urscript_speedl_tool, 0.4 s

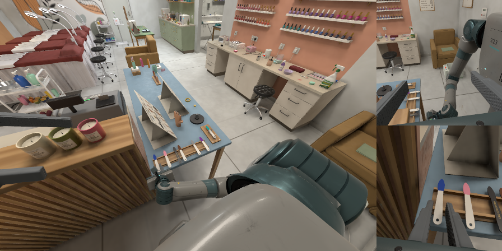R -185 727 346, -34 61 72, 90 0 43, 25. L -269 204 148, 89 35 29, 34 -10 -94, 128. Base. Camera 780, 0 72 69, 100 0 0

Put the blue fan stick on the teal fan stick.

speedl(in_tool([-0.028, 0.000, 0.029, 0.00, 0.00, 0.00]), a=5) # right
rq_move(205) # right
speedl(in_tool([0.000, 0.000, 0.000, 0.00, 0.00, 0.00]), a=5) # left
rq_move(0) # left
set_base([0.000, 0.000, 0.000])
